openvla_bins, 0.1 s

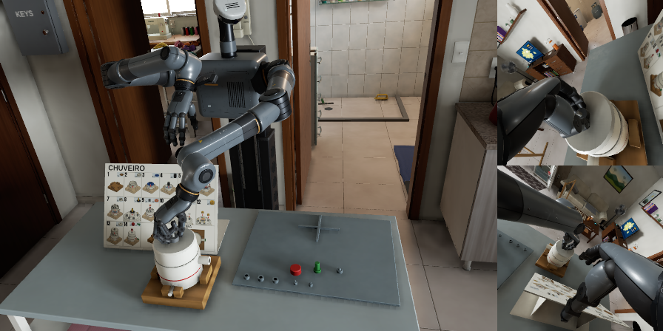R -197 -102 1231, 8 87 48, -34 48 -81, 96, tips 17 -13 122, 29 106 123, 6 107 125, -18 107 121. L -218 200 1108, 8 87 49, 91 -26 32, 21, tips 17 -27 123, 25 -64 125, 6 -65 124, -14 -42 57. Camera 1717, -8 -87 -48

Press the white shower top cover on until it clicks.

128 128 128 128 128 128 255 128 128 128 128 128 128 128 128 128 128 128 128 128 130 129 128 128 128 15 128 128 128 128 128 128 128 128 128 128 128 128
